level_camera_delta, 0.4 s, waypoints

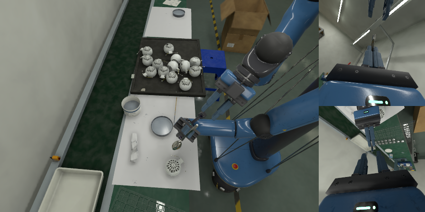R 151 432 286, -56 77 -31, 76 32 -57, 29. L 94 519 259, -7 -83 -56, -76 -32 57, 6. Camera 847, -1 82 58, 100 1 0

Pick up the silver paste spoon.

R461554479503496501500 L500500500500500500494
